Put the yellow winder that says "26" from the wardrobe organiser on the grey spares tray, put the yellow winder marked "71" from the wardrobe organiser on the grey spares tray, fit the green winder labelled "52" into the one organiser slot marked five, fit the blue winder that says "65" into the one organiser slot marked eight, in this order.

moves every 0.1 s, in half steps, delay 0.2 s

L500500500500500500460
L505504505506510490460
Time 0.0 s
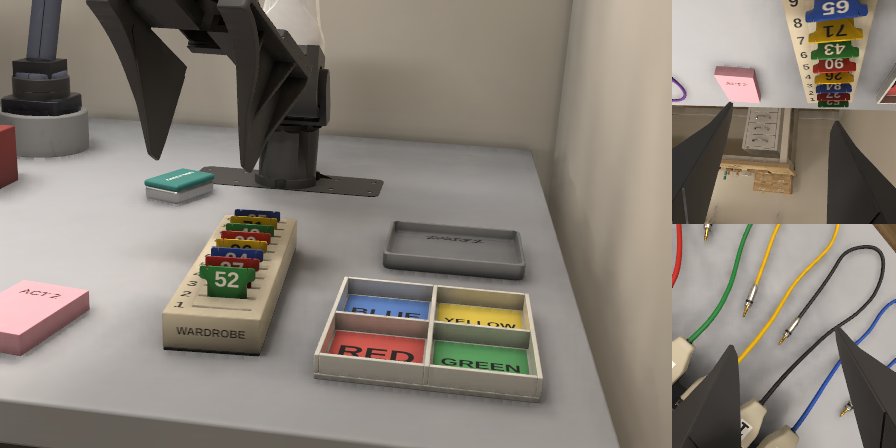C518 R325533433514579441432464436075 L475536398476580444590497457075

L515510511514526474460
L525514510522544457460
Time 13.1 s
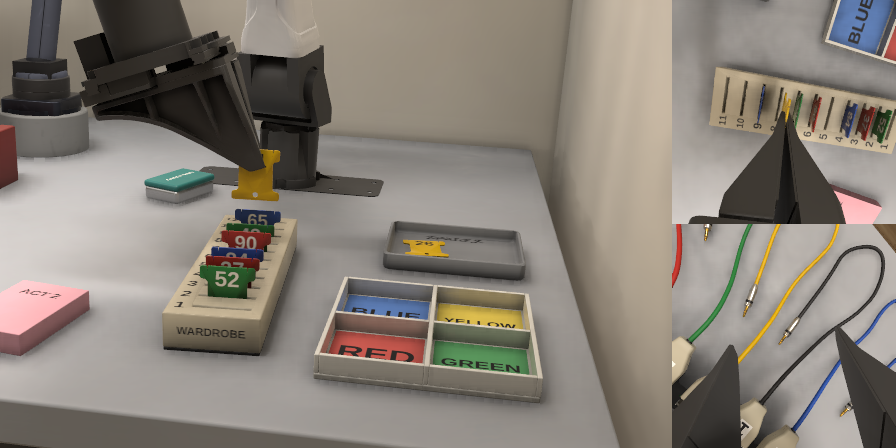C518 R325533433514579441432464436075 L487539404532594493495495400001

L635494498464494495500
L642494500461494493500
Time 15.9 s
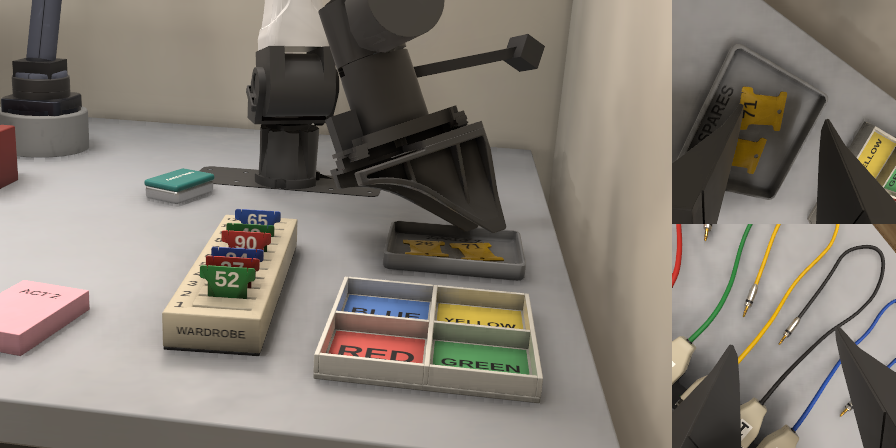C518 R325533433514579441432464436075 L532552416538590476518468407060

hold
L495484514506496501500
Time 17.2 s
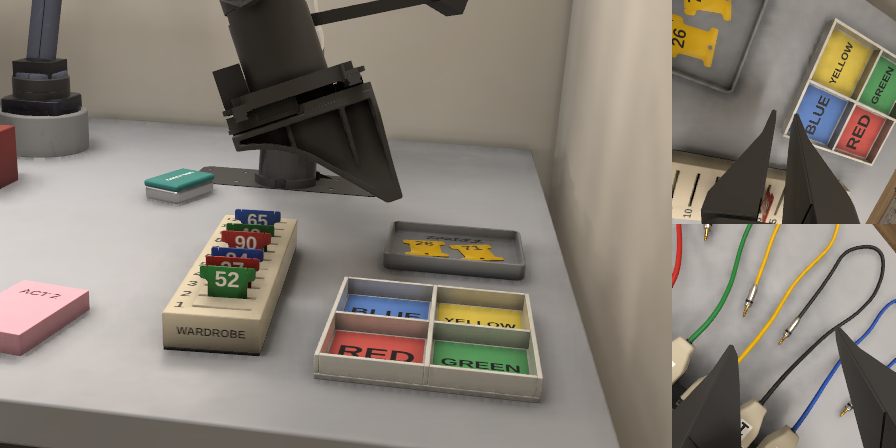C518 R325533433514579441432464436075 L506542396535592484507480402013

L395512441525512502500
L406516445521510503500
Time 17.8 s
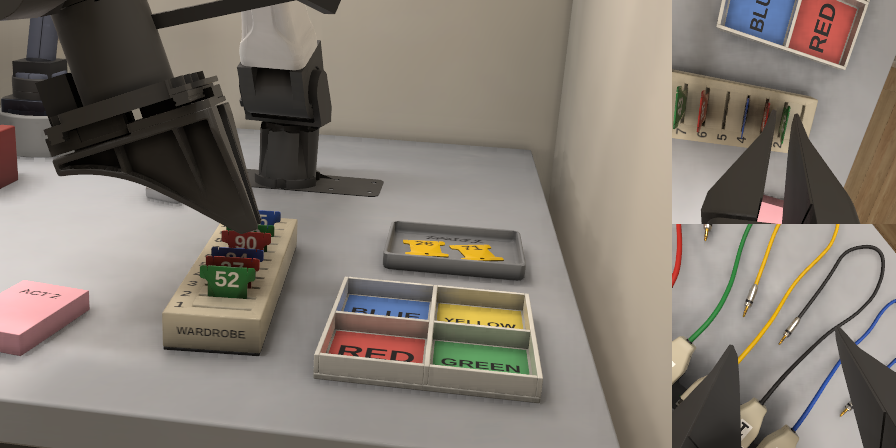C518 R325533433514579441432464436075 L484543378534593488495489401013

hold
hold
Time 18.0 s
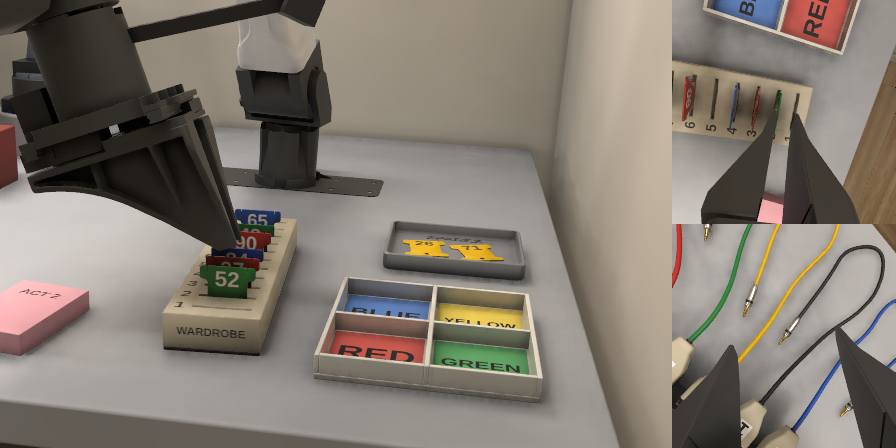C518 R325533433514579441432464436075 L483545377534593490495491401013

L492524500
L491538498507500504500
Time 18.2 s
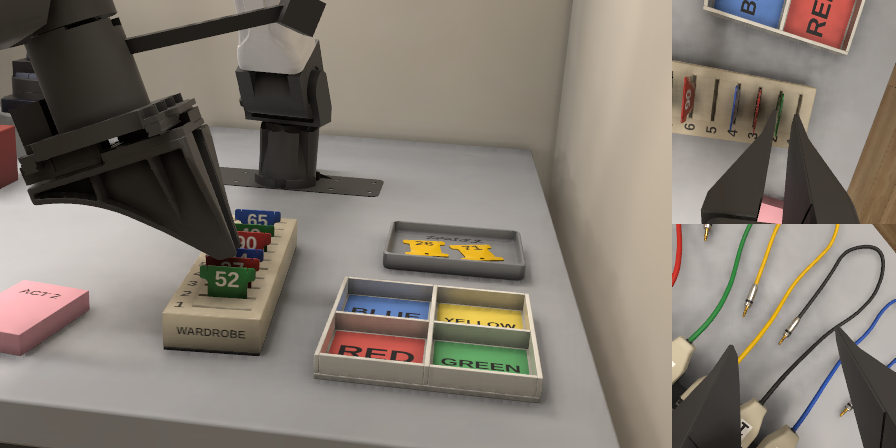C518 R325533433514579441432464436075 L483546378535593491494493400013

L491548498509500504500
L492554500511500501500
L491548498
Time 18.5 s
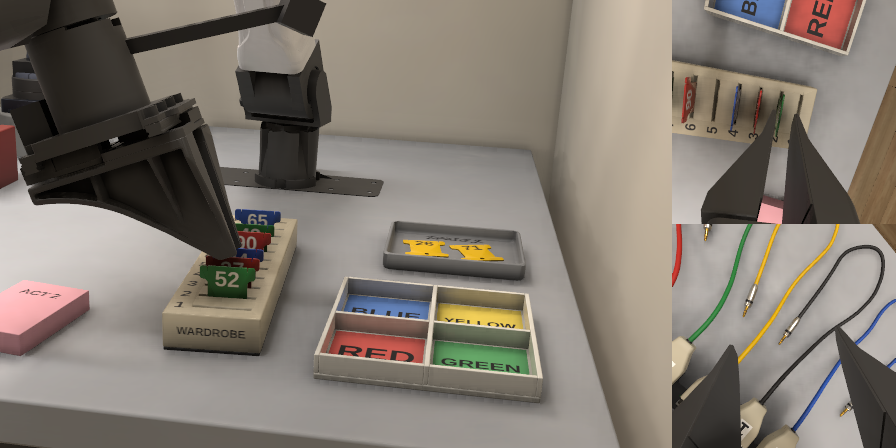C518 R325533433514579441432464436075 L483547378535593492495493400013

L491540498507500502500
L491532496
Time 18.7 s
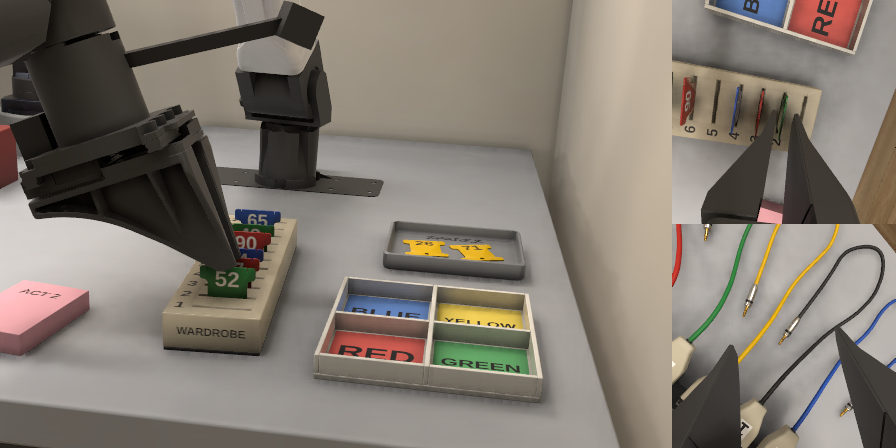C518 R325533433514579441432464436075 L483549378535593494495495400013

L491530496
L491528496503500503500
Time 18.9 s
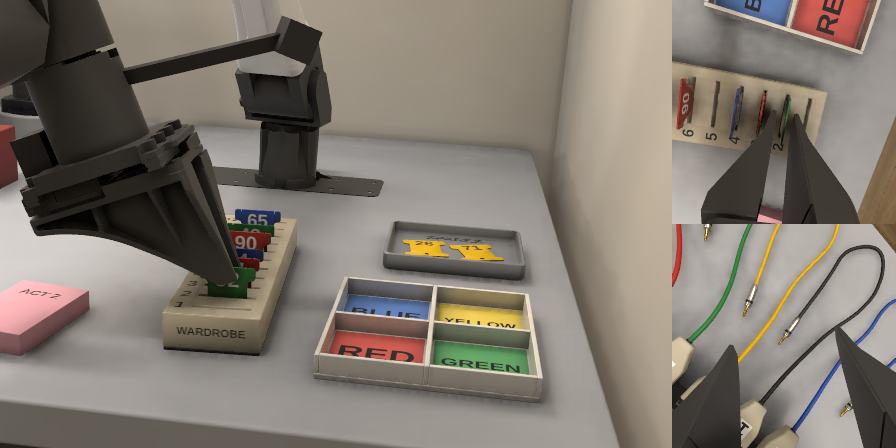C518 R325533433514579441432464436075 L483551378536593495494497400013

L491526496503500503487
hold
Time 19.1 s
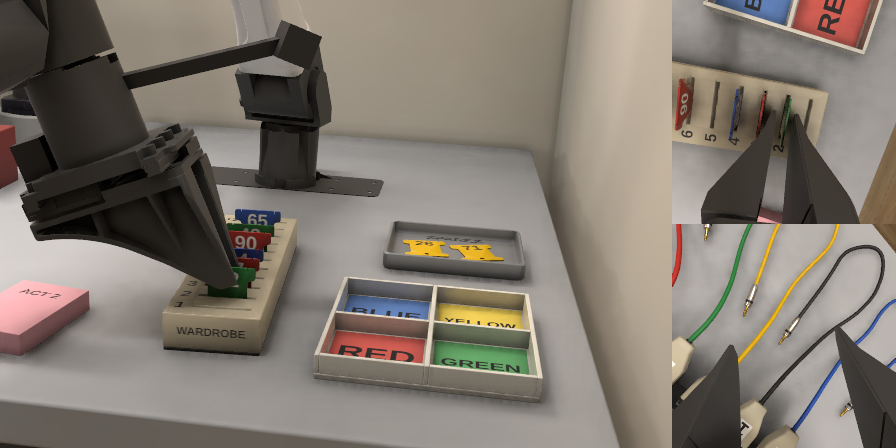C518 R325533433514579441432464436075 L483551378536593496494497400013

hold
hold
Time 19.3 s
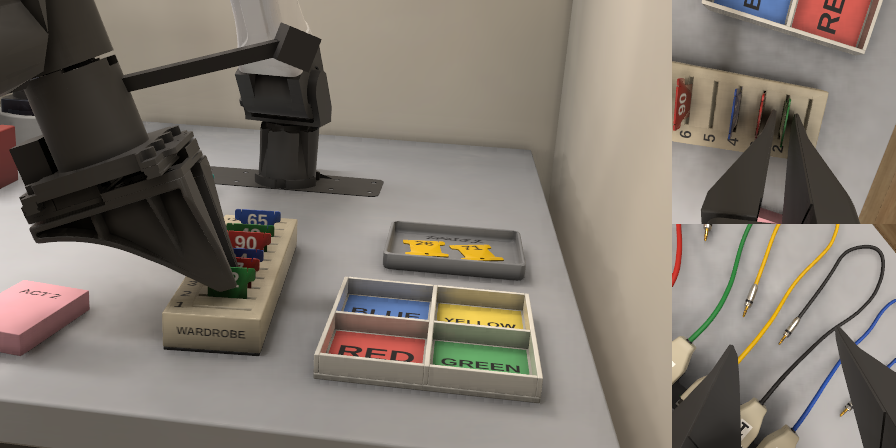C518 R325533433514579441432464436075 L483552378536593496494498400001

hold
hold
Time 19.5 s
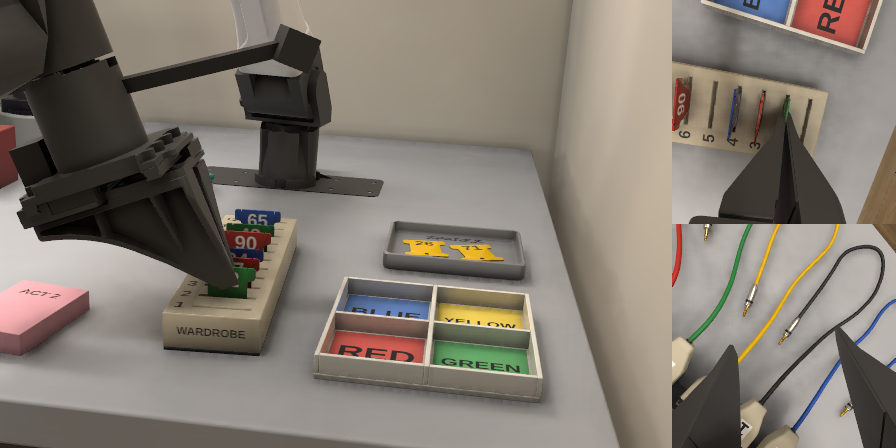C518 R325533433514579441432464436075 L483552378536593496494498400001

L492494502501502504500
L492466508501504504500
L495444512
L495426514503504503500
L489408515500504508500
L485400516497504511500
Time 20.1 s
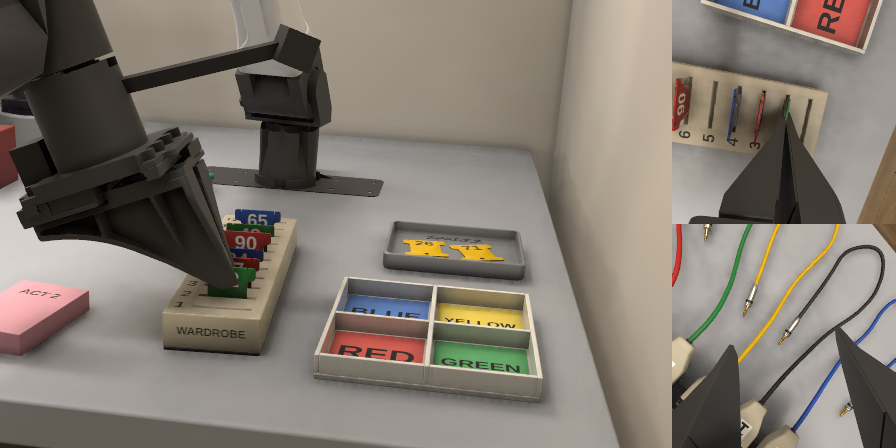C518 R325533433514579441432464436075 L483551378536593496494498400001

L484416520492504518500
L485440524487504524500
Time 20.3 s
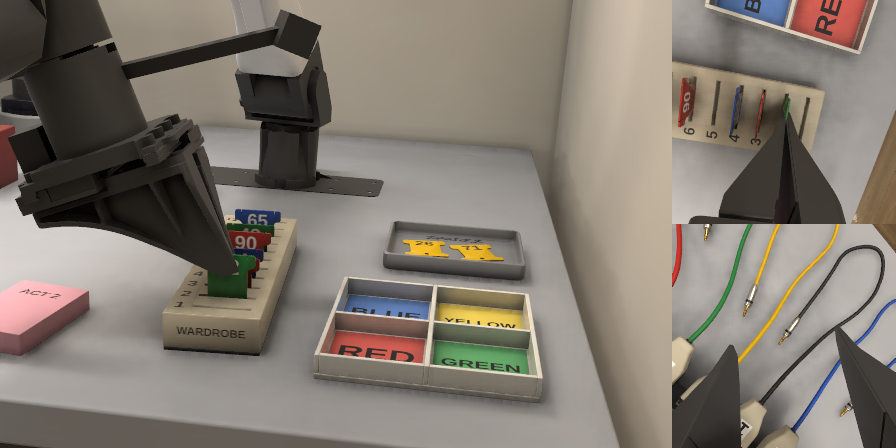C518 R325533433514579441432464436075 L483546378536593496494498400001

L486462528486504528500
L492484535485504530500
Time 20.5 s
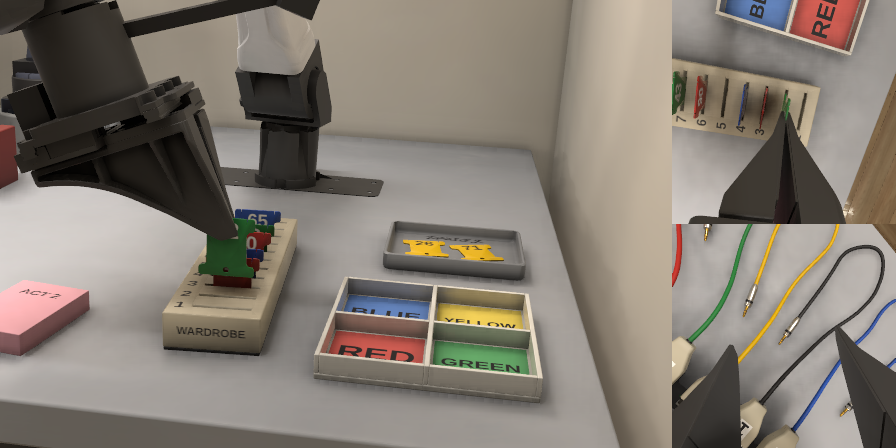C518 R325533433514579441432464436075 L483541379533594494494495400001

L495502540485504530500
L497512540482502529500
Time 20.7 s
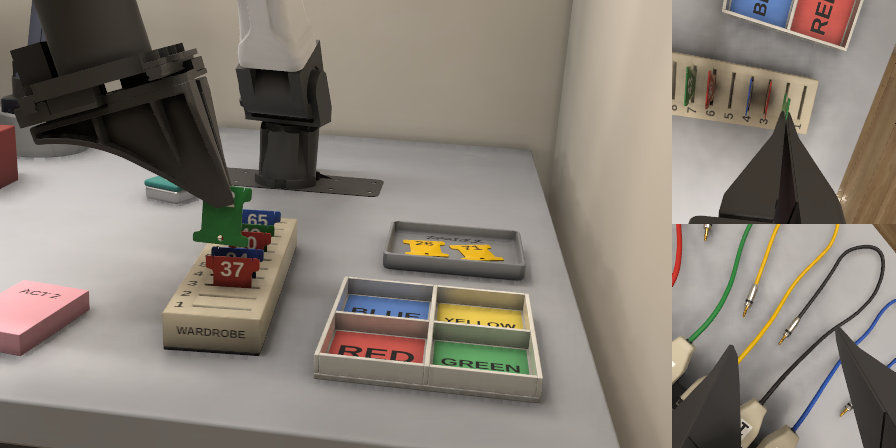C518 R325533433514579441432464436075 L483538382528595491494492400001

L500522533483498523500
L499530521485496514500
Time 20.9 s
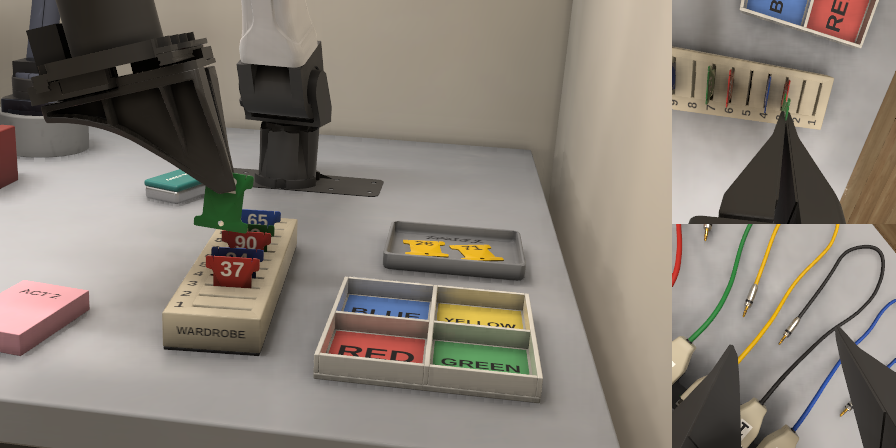C518 R325533433514579441432464436075 L483538386523597489494491401001

L498544515496496507500
L499550515505496503500
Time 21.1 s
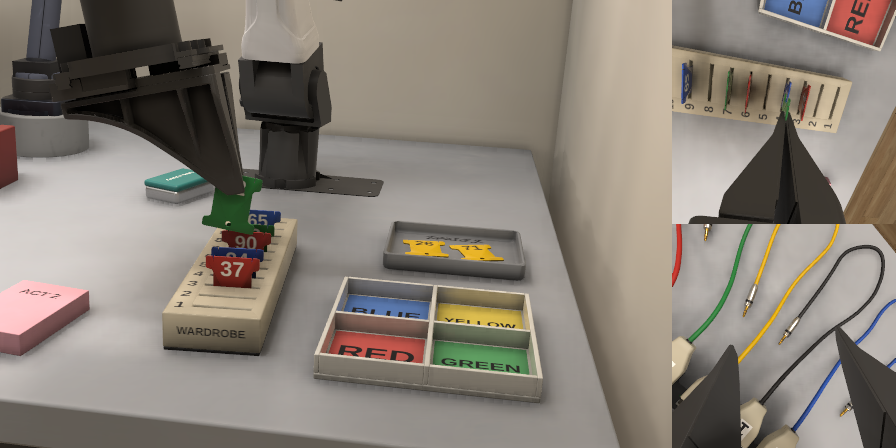C518 R325533433514579441432464436075 L484540390520597488495489401001

L500540510
L498532507505496503500
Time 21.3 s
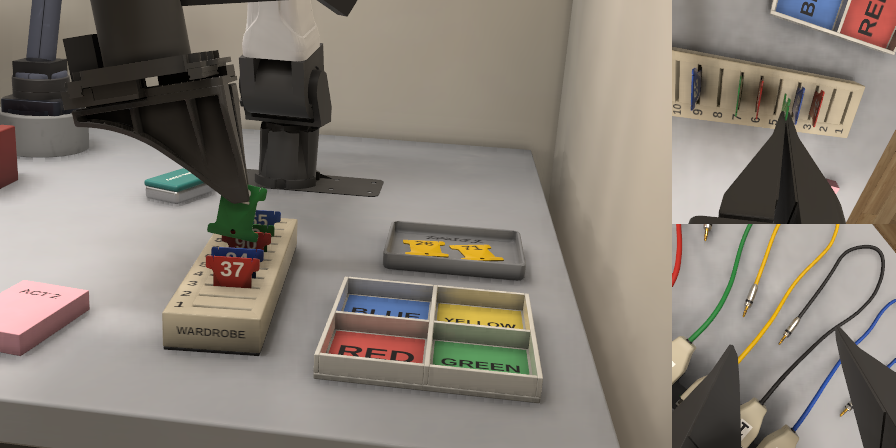C518 R325533433514579441432464436075 L484543392520597488495489401001

hold
L497524503
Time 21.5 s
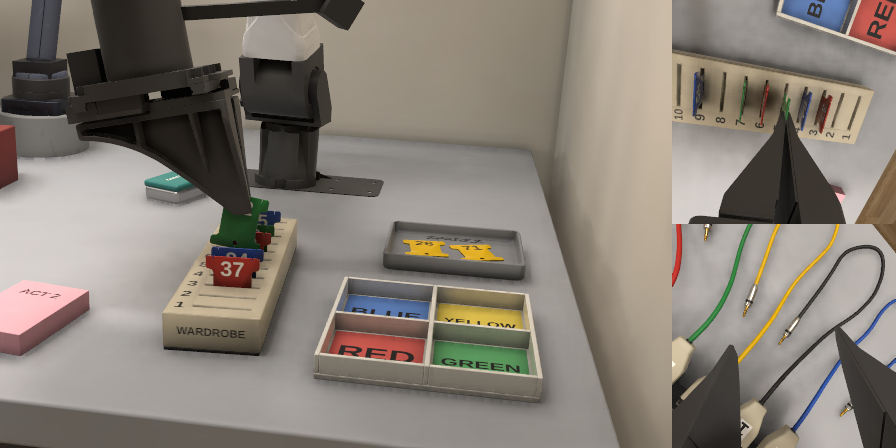C518 R325533433514579441432464436075 L484544392520597489495489401001

L499522502
L501518498501498498500
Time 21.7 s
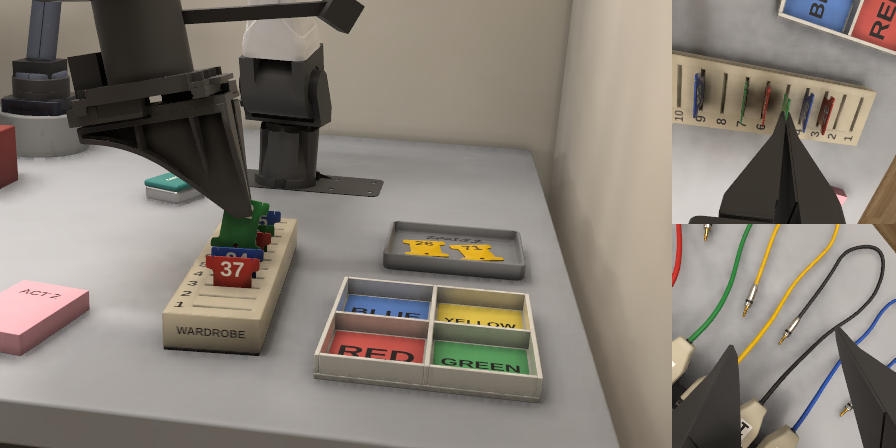C518 R325533433514579441432464436075 L484545392520597489496490401001

L505516495501500496500
L499528494503500497500
L490540494507500502500
L486542487503500505500
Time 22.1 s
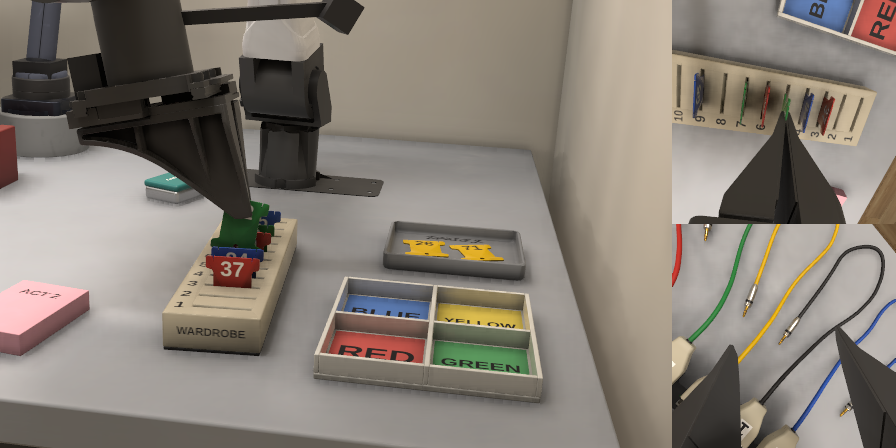C518 R325533433514579441432464436075 L484545392520597489496490401001

L487536479498500507500
L493528473494498501500
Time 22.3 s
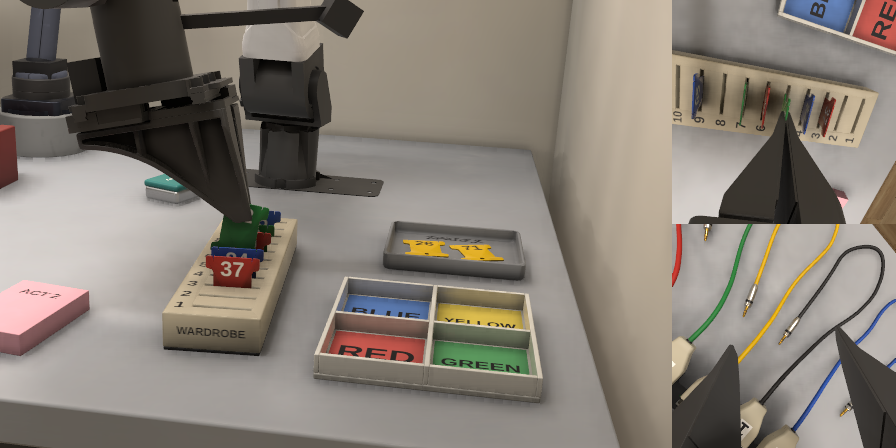C518 R325533433514579441432464436075 L484546392520597490495491401001

L504526472493498496500
L513526486501498489500
L519530502508500484500
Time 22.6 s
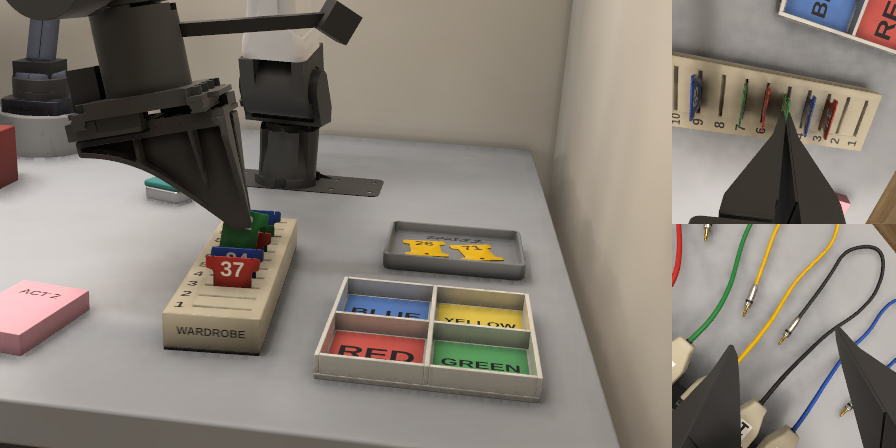C518 R325533433514579441432464436075 L484547392521597490495491400001

L521528509513500485500
L517520510
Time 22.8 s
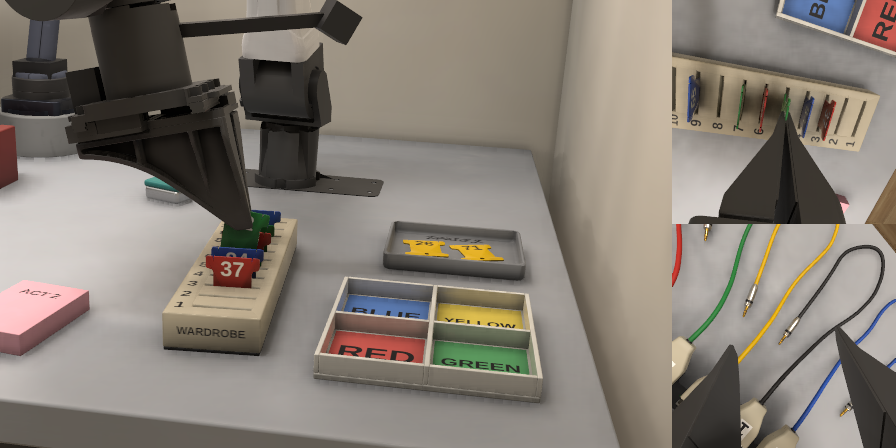C518 R325533433514579441432464436075 L485547392522597490495491401001

hold
hold
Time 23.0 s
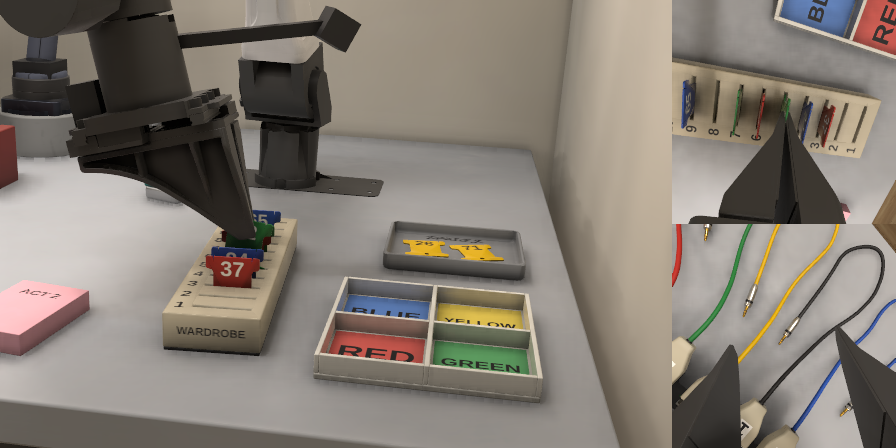C518 R325533433514579441432464436075 L486549391525597492495493400001

L507506502505498486500
L503504497503498481500
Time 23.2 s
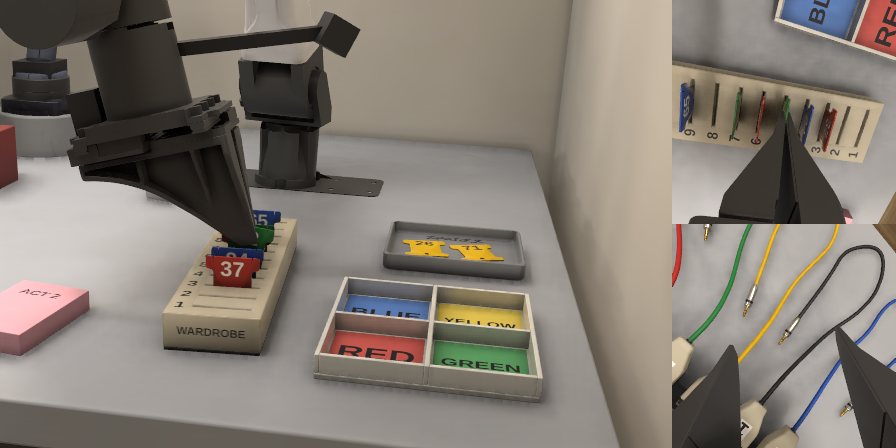C518 R325533433514579441432464436075 L486549392525597492495493400001

L502504493502498475500
L506504492503498470500
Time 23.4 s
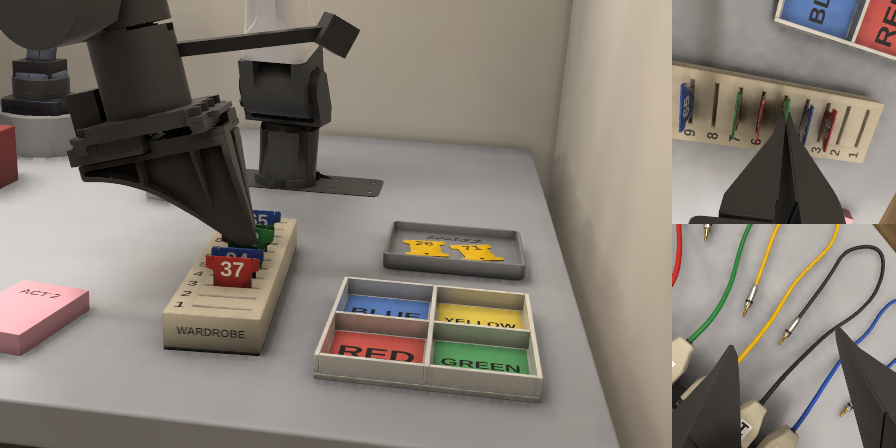C518 R325533433514579441432464436075 L485549392525596492495494400001

L502508493504498474500
L499510494503500481500
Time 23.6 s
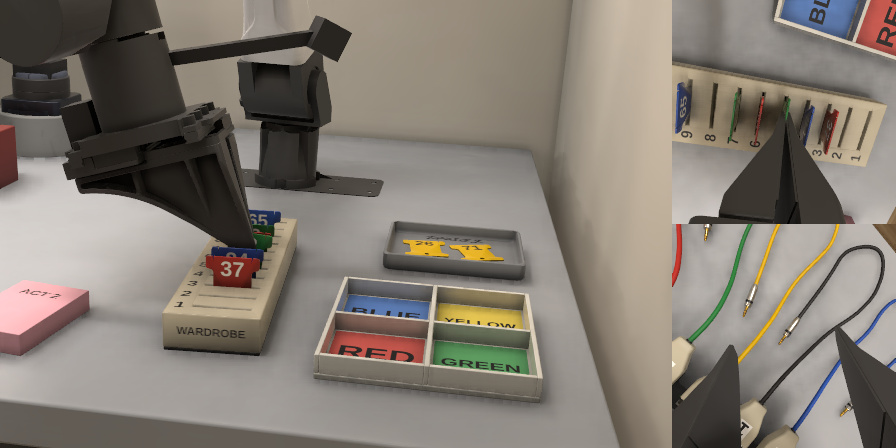C518 R325533433514579441432464436075 L485551392531595494494495400001

L499508496503500487500
L499506496
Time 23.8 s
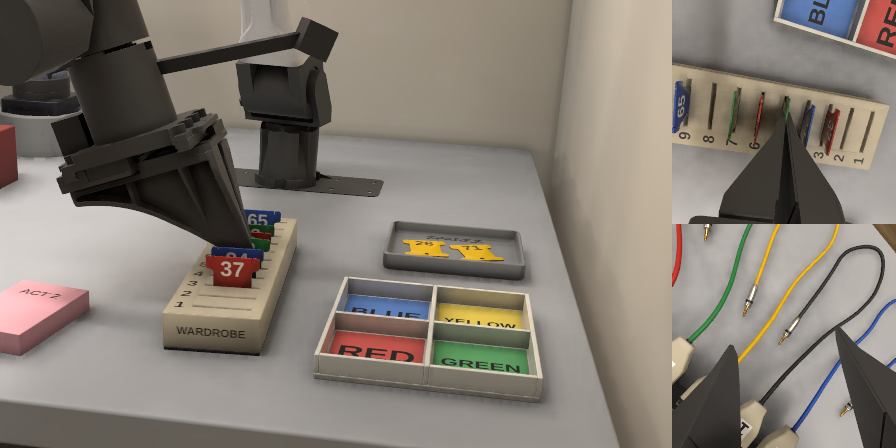C518 R325533433514579441432464436075 L485551391535594495494497400001

hold
hold
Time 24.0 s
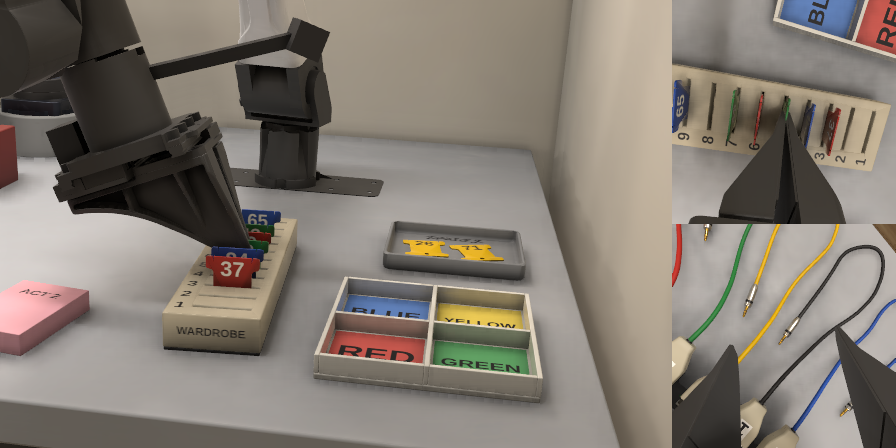C518 R325533433514579441432464436075 L485552392536593495494497400001

L501506496502500493513
hold
hold
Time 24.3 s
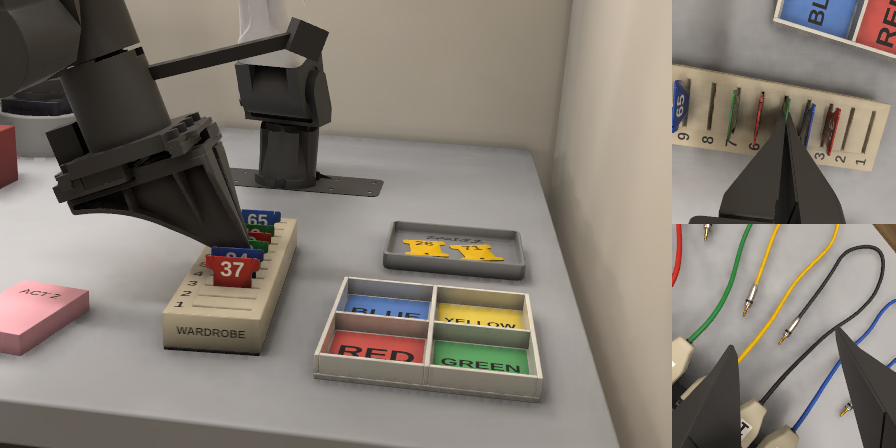C518 R325533433514579441432464436075 L485552392536593495494497400007

hold
L498494500500500498500
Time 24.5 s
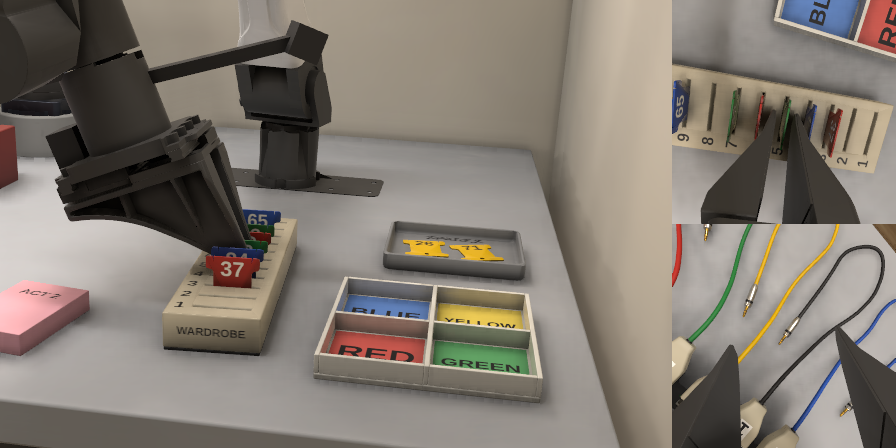C518 R325533433514579441432464436075 L485552392536593496494498400013

L497486511501500504500
L496476517499498506500
L494464518496498509500
L493454531493498512500
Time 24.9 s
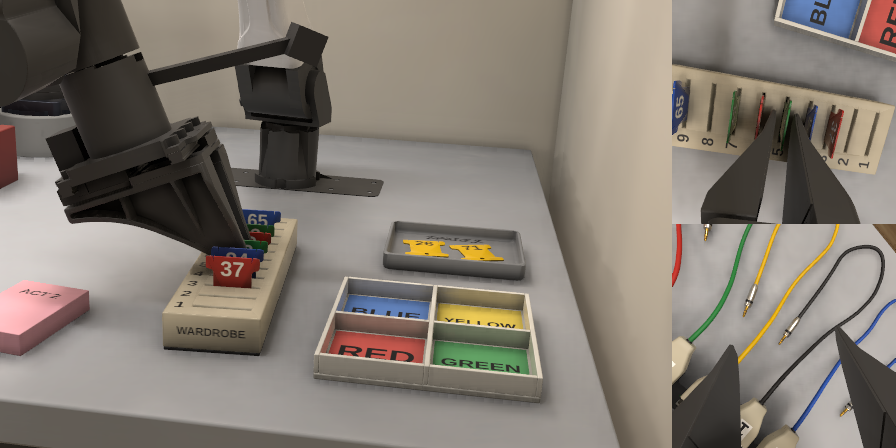C518 R325533433513579441432464436075 L485552392536593496494498400013

L493450553490496517500
L492460578488496519500
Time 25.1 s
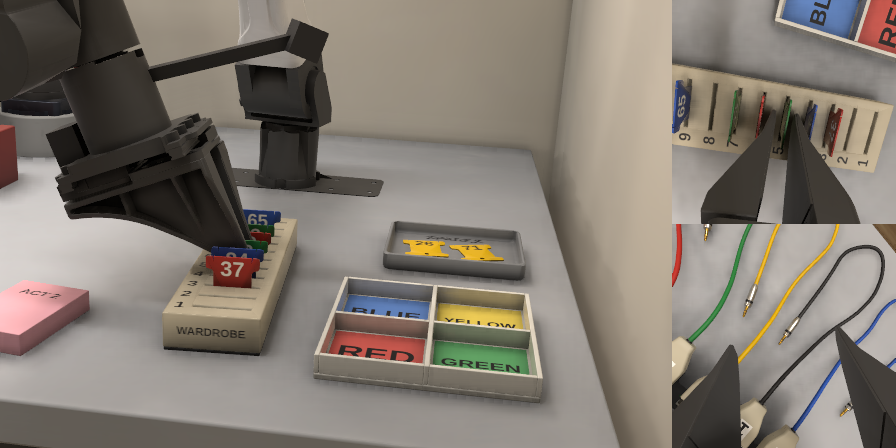C518 R325533433514579441432464436075 L484550392535594494494496400013

L492480593487498522500
L490500587488498519500
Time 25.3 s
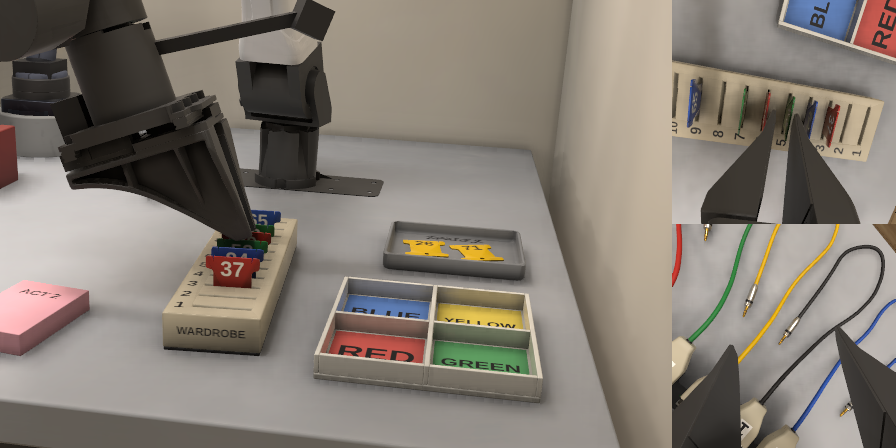C518 R325533433514579441432464436075 L485546396532594490495492400013

L492512570493500514500
L492516541
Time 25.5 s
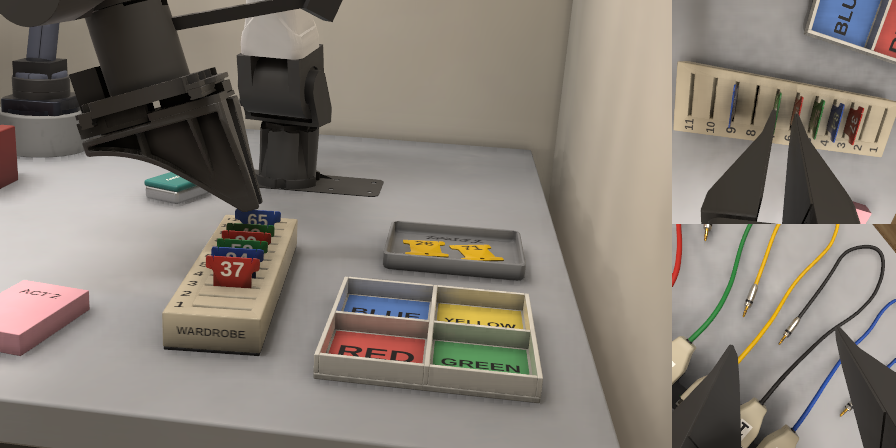C518 R325533433513579441432464436075 L485545402530595489494490401013

hold
L487508505
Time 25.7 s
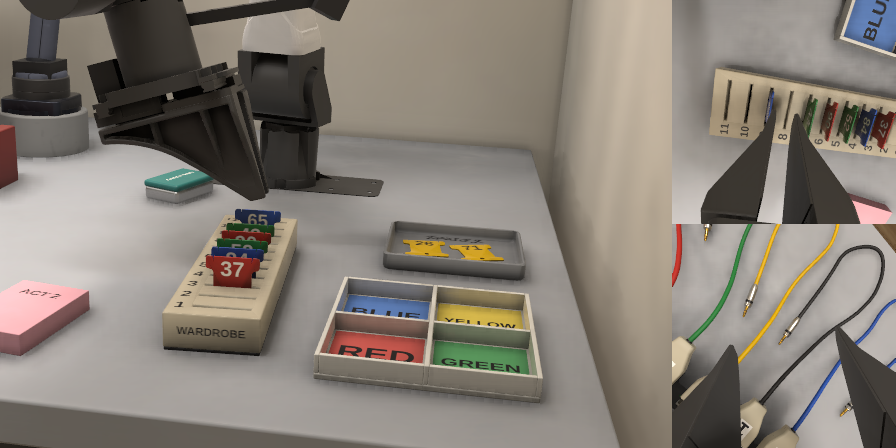C518 R325533433514579441432464436075 L486546408528595489494491401013

hold
hold
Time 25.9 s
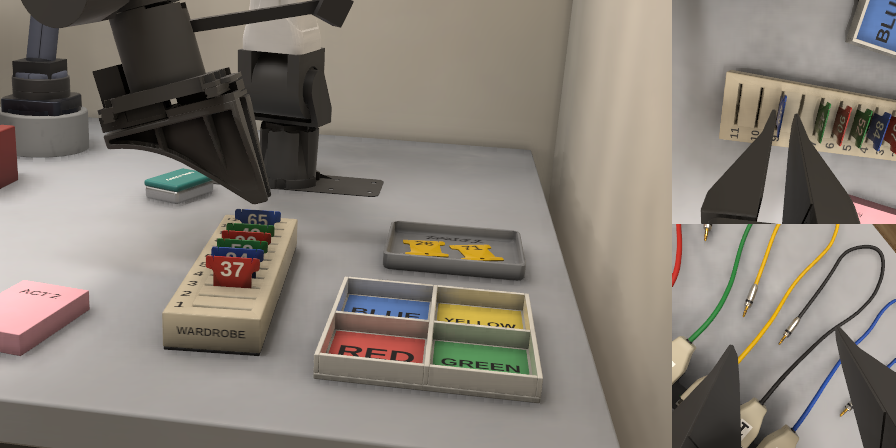C518 R325533433514579441432464436075 L486547409528595490494491401013

L487518497499500506500
L486534495505500505500
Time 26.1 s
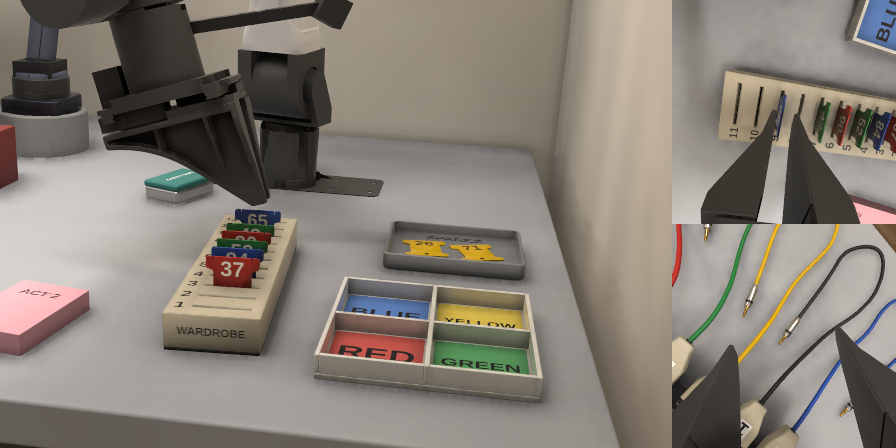C518 R325533433514579441432464436075 L486547409528595489494490401013

L486544495511500503500
L489550497513500501500
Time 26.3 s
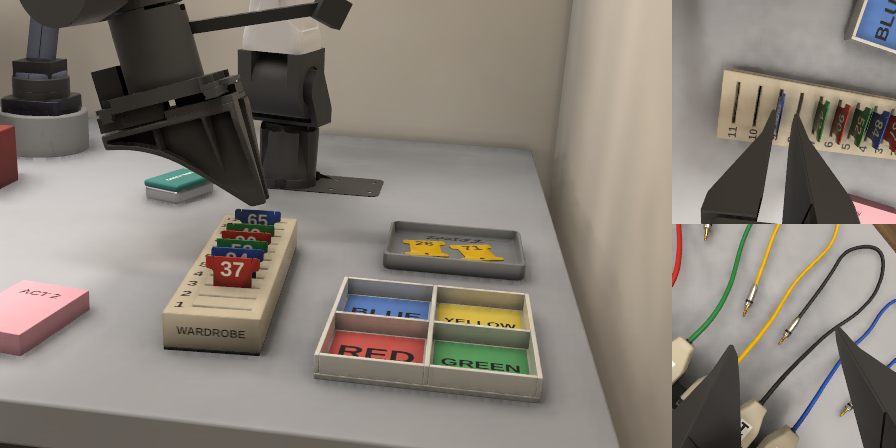C518 R325533433513579441432464436075 L485547409528595489494490401013

L491542496511500501500
L490528494507500502500
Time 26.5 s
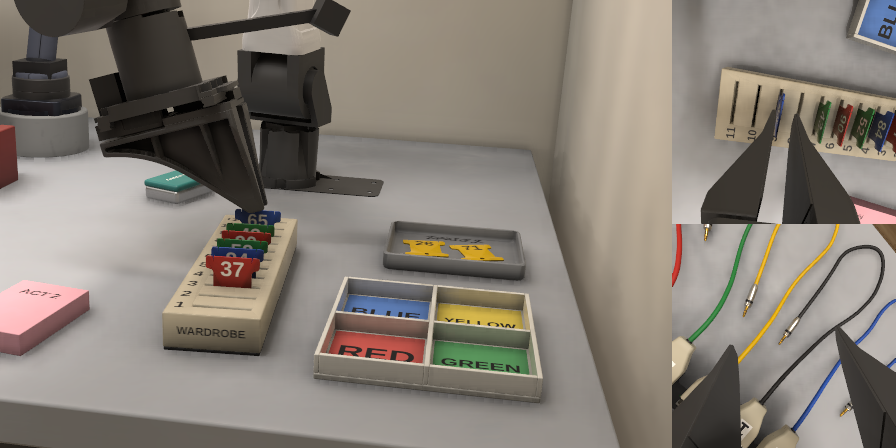C518 R325533433514579441432464436075 L485549409528596491494493400013

L490518494
L491518496
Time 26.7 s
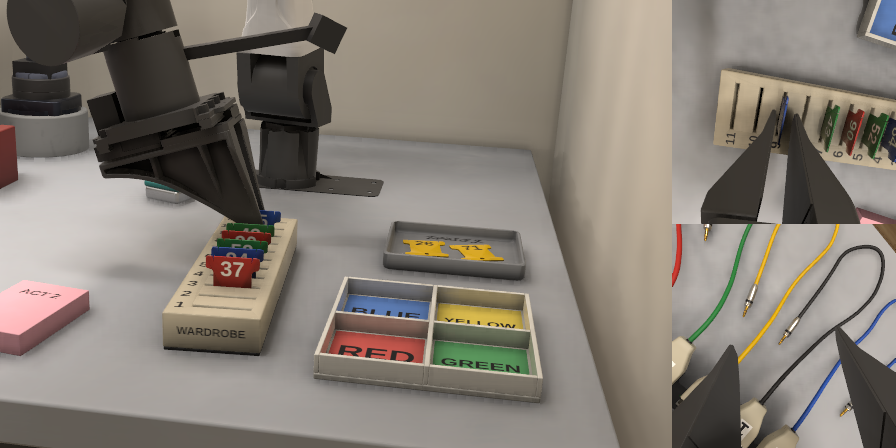C518 R325533433513579441432464436075 L485552409529595494494496400013

hold
hold
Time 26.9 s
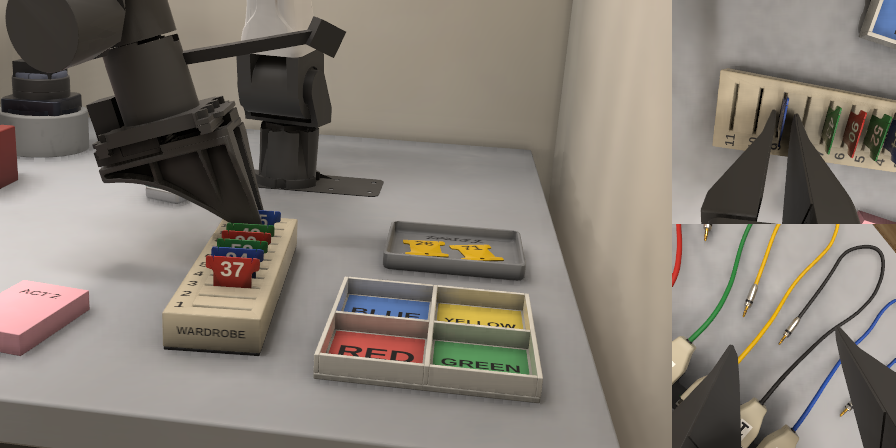C518 R325533433514579441432464436075 L485552409530595495494497400013

L490514494501500504486
hold
L491512496
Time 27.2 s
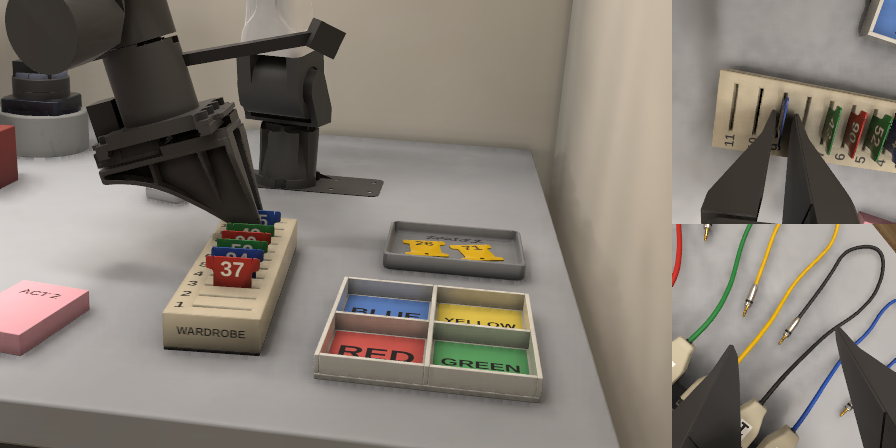C518 R325533433514579441432464436075 L485552409530595495494496400013

L490512494
hold
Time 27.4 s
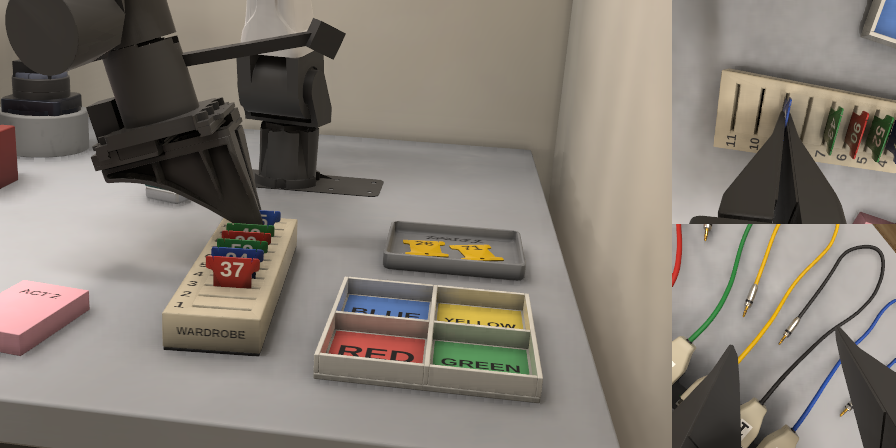C518 R325533433514579441432464436075 L485553409530595495494497400001

hold
hold
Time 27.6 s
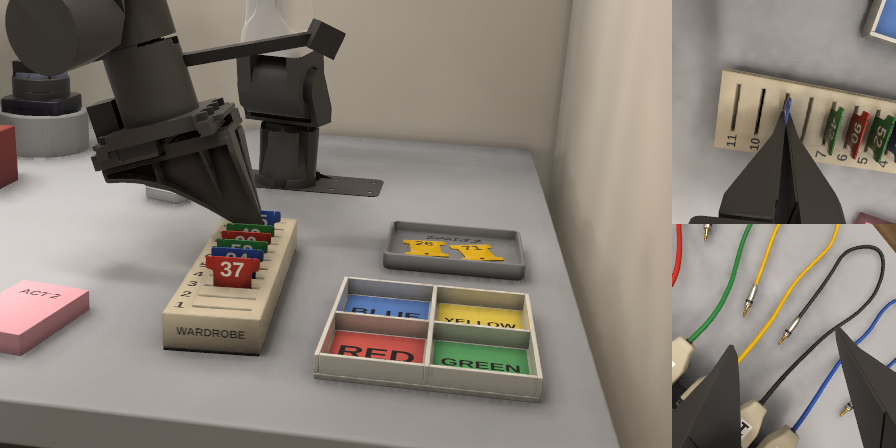C518 R325533433514579441432464436075 L485553409530595495494497400001

hold
hold
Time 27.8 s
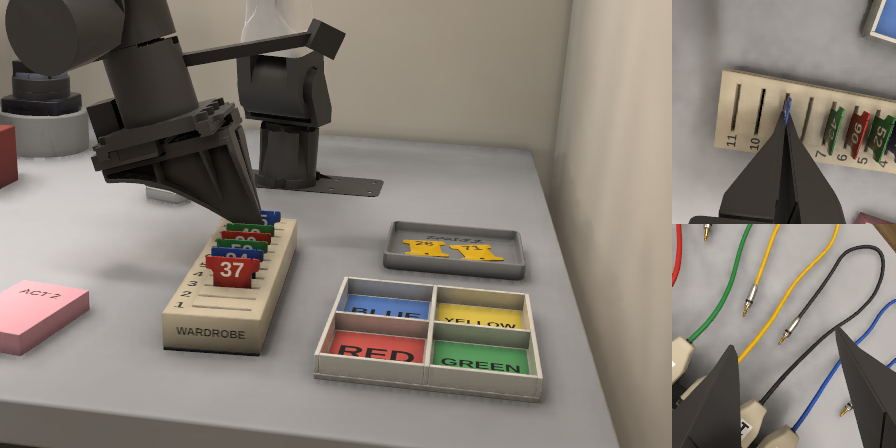C518 R325533433514579441432464436075 L485553409530595495494497400001

hold
hold
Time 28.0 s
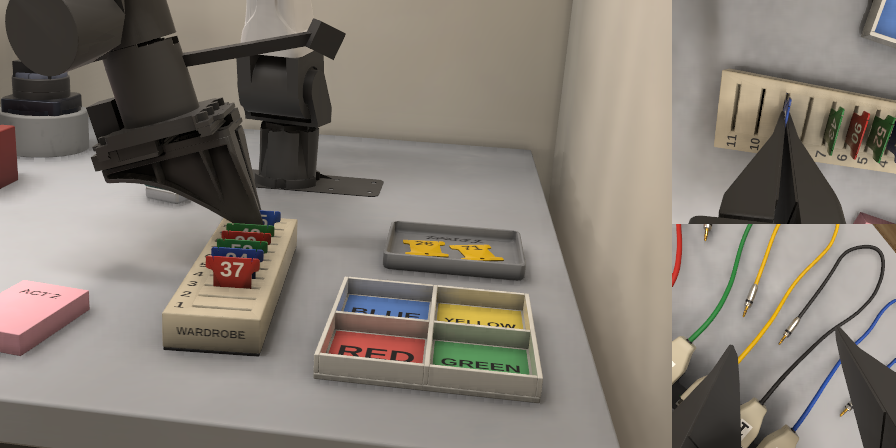C518 R325533433514579441432464436075 L485553409530595495494497400001

hold
hold
